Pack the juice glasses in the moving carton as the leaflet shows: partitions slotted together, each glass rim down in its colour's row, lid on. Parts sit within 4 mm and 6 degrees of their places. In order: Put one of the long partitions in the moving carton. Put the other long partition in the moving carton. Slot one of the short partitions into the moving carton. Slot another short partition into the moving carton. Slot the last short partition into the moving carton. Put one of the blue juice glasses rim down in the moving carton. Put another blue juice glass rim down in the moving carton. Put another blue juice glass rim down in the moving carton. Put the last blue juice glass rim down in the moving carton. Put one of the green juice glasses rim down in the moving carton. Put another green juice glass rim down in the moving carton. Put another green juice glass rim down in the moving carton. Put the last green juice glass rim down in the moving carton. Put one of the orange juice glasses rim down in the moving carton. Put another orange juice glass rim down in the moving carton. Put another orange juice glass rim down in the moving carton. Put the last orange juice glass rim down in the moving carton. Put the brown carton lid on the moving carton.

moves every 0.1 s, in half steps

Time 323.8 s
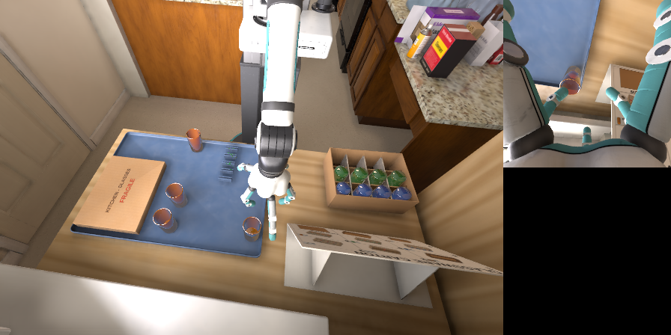C556 R510651325501600500565500424158t500382627i611464629m525535647r431595629l459487646e514526407

R438506434499546502500
R455518453499534502500
R476530474499518502500
R490534493
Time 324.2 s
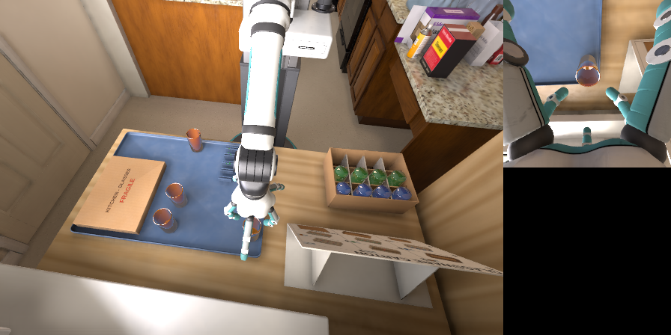C556 R500656314500600501542501409158t500382627i611464629m525535647r431595629l459487646e509539401

R499520502498500499500
hold
hold
R499500504
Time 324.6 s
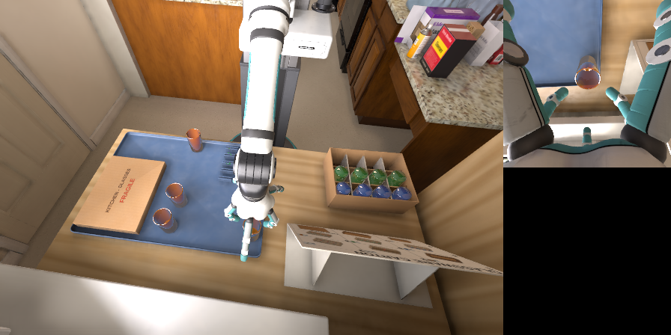C556 R500657314500600500542500409158t500382627i611464629m525535647r431595629l459487646e509541400

hold
R499498502
hold
hold
hold
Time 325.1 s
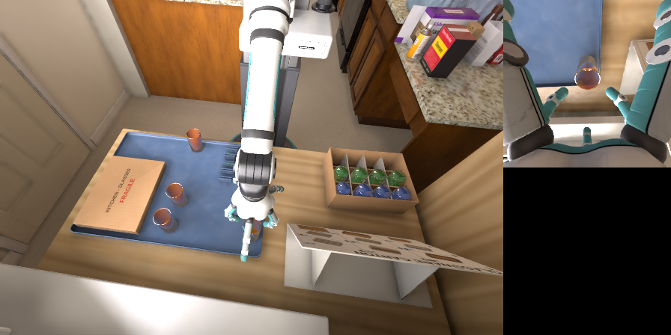C556 R500658314500600500543500409158t500382627i611464629m525535647r431595629l459487646e509541400

R499520502
R500542500500498500500
R500548500
R499536502
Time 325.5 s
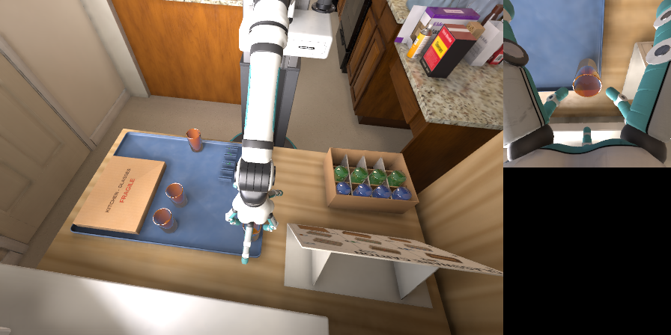C556 R500665313500600500543500410158t500382627i611464629m525535647r431595629l459487646e509546398

R498520503
hold
hold
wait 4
Rm497497501l504501501
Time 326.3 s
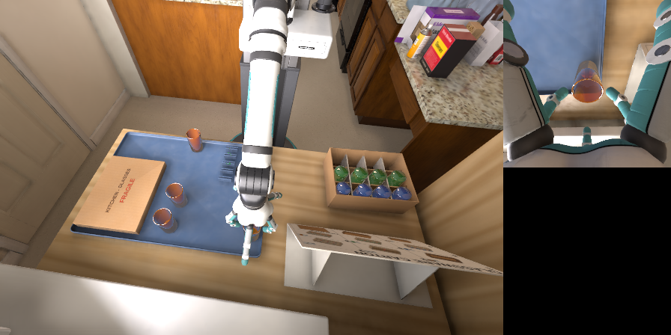C556 R500668313500600500543500410158t500382627i611464629m525535647r431595629l459487646e509547398

hold
Rm498497501l504502501
Rm498496501l504502501
Rm498496501l504502501
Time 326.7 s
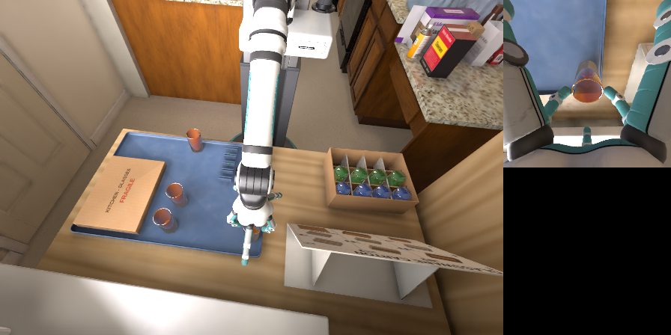C556 R500668313500600500543500410158t500382627i611464629m523531648r431595629l464488648e509547398

Rm498496501l504501501
Rm497497501l504501501
Rm497497501l504501501
Rm497497501l504501501
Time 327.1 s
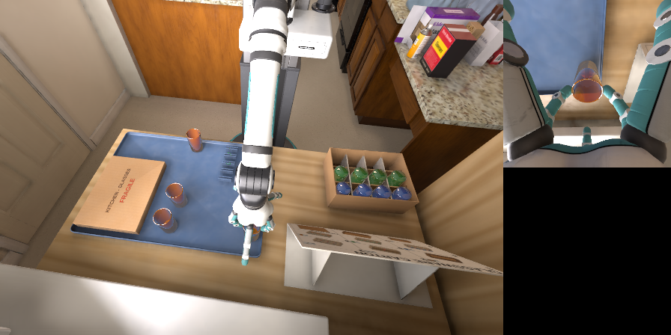C556 R500668313500600500543500410158t500382627i611464629m521528650r431595629l467489649e509547398

Rm497497501l504501501
Rm496497501
Rl504502501
R498496503
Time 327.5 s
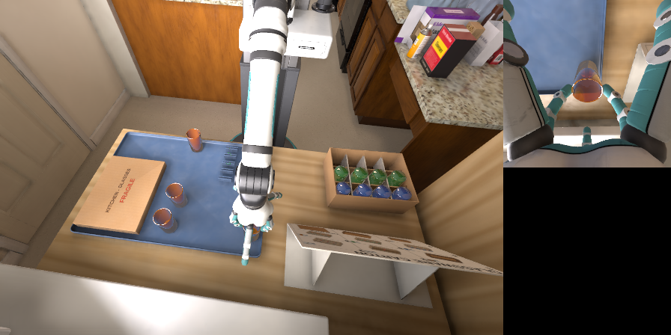C556 R500667313500600500543500410158t500382627i611464629m521528652r431595629l468489651e509547398

R498476506m495497500
R497458515501500503500l504503501
R494462549502500516500
R489480584504500529500
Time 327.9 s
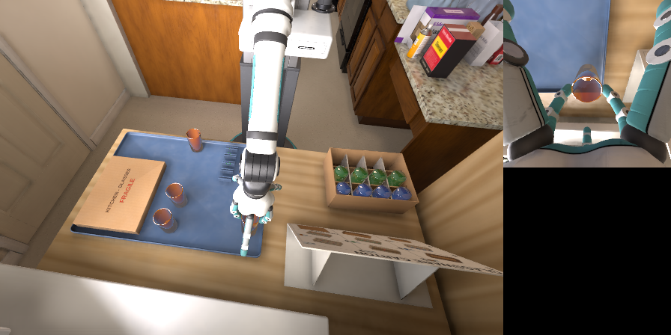C556 R499662318495600501543503410158t500382627i611464629m519529653r431595629l467489654e510539400

R488494593506500533500
R490500583507502529500
R490504561504502522500
R492502543502500516500
